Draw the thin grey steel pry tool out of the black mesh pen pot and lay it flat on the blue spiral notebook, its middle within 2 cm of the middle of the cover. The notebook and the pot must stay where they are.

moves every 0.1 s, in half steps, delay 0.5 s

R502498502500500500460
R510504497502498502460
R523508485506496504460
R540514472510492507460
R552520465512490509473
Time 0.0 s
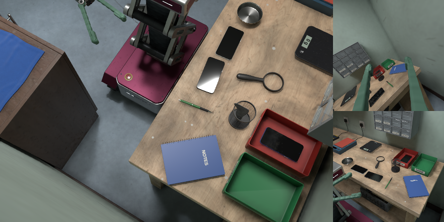C571 R460716388559507419422532446096e433626454

R565524458513488511500
R573526454515486513500
R583528453517486517500
R585530455517486519500
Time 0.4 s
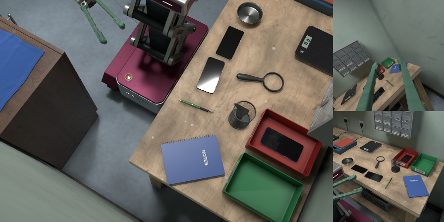C571 R464717385560510421423532445056e435625453

R587528459515486519500
R586526463513486519500
R590524465513486519500
R592524467513486521500
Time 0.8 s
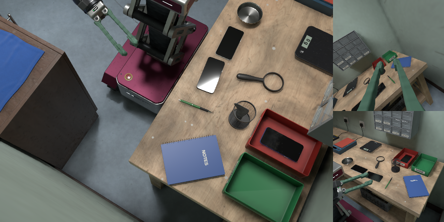C571 R478723375567523429426531441030e443623444

R592524471511484521500
R592522475509486521500
R595520478507486522500
R597518480507486524500
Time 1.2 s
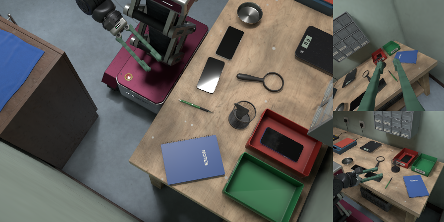C571 R497729366570540440429528435030e456620436

R597518484507486522500
R597518488505484522500
R595522488503484524500
R593526489500484526500
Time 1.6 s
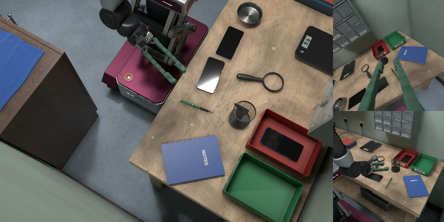C571 R516735359569554453433523429030e469618430

R589532489500484526500
R585538489499486524500
R573544488497488520500
R557544489497490516500
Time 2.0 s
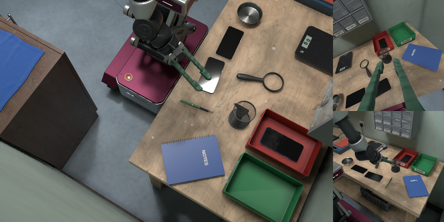C571 R537739355564568463439515422030e483617425

R541542492497492510500
R528534494498496506500
R516522497498498504500
R508508502
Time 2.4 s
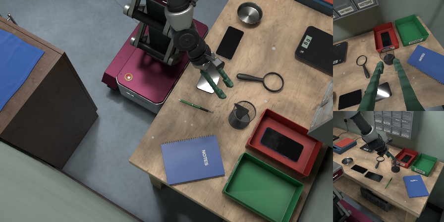C571 R555747352554579471447505415030e497621419

hold
hold
hold
hold
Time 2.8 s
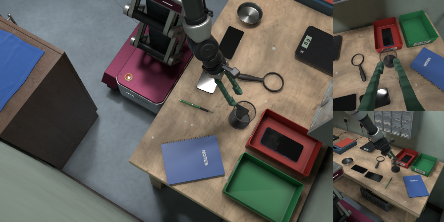C571 R563755349550582473452501413030e505627413

hold
R502502506
hold
R502500506
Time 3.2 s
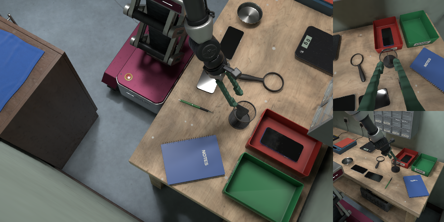C571 R563755349550582473452500412030e506628413

hold
hold
R514520501
R526540494500502500500e516548461
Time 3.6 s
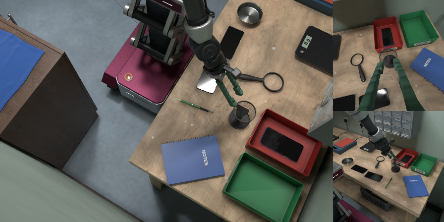C571 R563756349550582473452500412030e506628413

R533550488e521558455
R533550490e517560457
R524540493
R518528497
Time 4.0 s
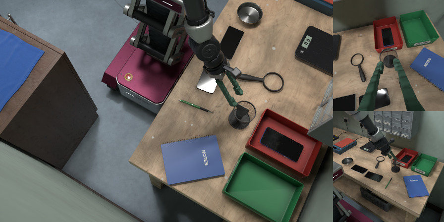C571 R563756349550582473452500412030e506628413

R510516503
R504506506
hold
hold
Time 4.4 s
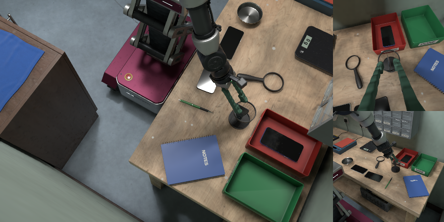C571 R569765346549583473451501413030e509636406

R502502508500500500470
hold
hold
hold
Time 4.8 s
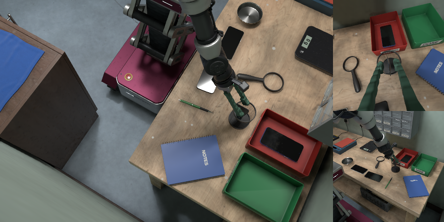C571 R572769345549583473451501413030e510640404

hold
hold
R500498506
R500478506
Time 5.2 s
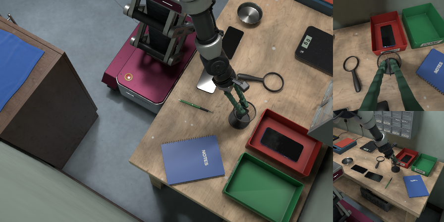C571 R572768345549583474452501413008e510640404

R502450506498500498500
R504420506
R502402504498502500500
R502396504500504498500
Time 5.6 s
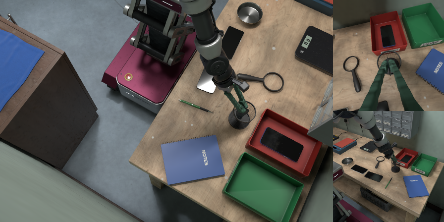C571 R572768345549583474451501413000e510640404

R498396500502504494500
R483410487507510488500
R465432474511518481500
R454466461513522475500
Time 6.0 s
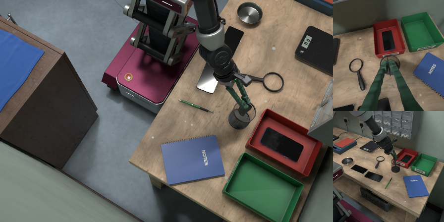C571 R571758345550582473451501413000e513632410

R447498455516522473500
R450520459516522473500
R454526461513524475500
R454526465513524475500
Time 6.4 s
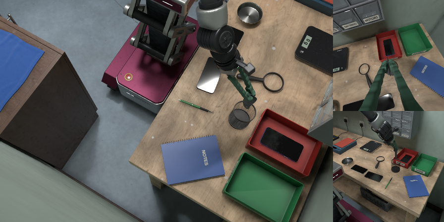C571 R569735343553580472446506416000e516620423

R456524465513524475500
R458524467513524475500
R460522468513524475500
R458522467514524473500
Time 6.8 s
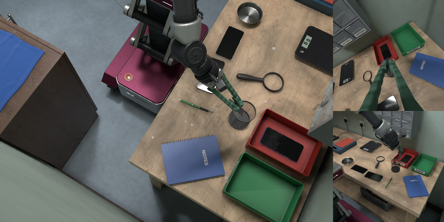C571 R558735333563572471436527428000e507623418

R460524468511524475500
R460526468513524475500
R460526470513524475500e460574458
R460530470513524475500e460578458
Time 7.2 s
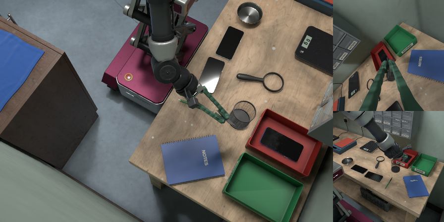C571 R548741325570564467431546445000e497631410

R462536470513524475500e458584460
R462542470513524475500e456590461
R464548472513524475500e458594465
R464554472511524475500e460602468
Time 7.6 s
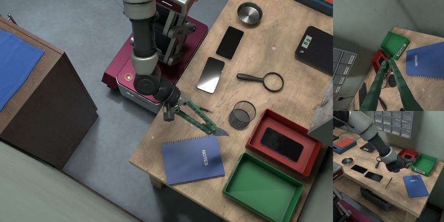C571 R540746318574555461433563460000e488640403

R465562474511522477500
R469566478511520479500
R475562483509516482500
R485552489505510490500
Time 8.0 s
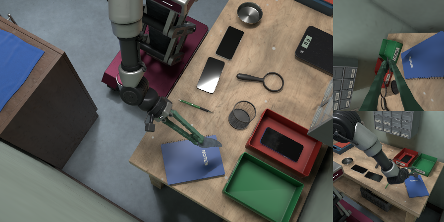C571 R530755310576544452442580482000e480652397

R490538495
R496518500500502500500
hold
hold
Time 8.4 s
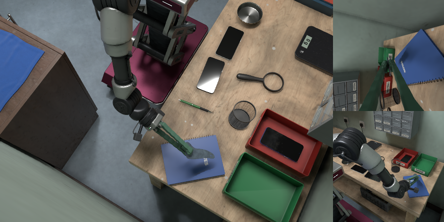C571 R523769304575536445455589498000e472669393

R502498504
R502500504
R502510502
R502518500
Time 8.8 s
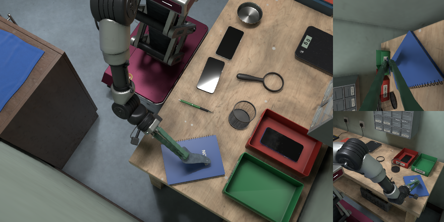C571 R521776302574534443458591500000e470679391

R502520500
R502512502
R502504504
R502500504
